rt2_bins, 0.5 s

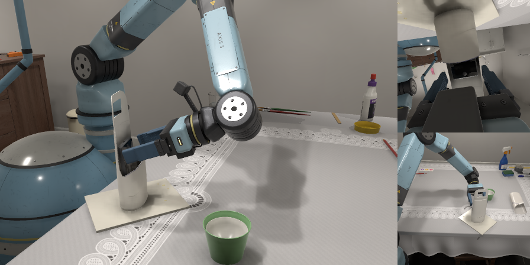R 140 -568 136, -79 51 -33, -55 -84 1, 83. Camera -20 -1235 405, 39 86 -33, 91 -42 -1

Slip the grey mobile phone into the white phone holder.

0 178 96 166 128 128 128 1
